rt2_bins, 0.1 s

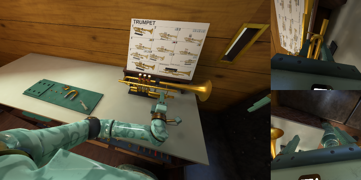R 361 -361 240, -1 0 -100, -87 -50 1, 110. L 502 -40 99, 100 -1 -1, -1 0 -100, 37. Base. Head 15 48. Camera 145 19 525, 65 17 -74, 26 -97 0

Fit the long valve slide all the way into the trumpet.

0 128 128 128 128 128 128 0 128 128 128 128 128 128 188 128 128 128 128 128
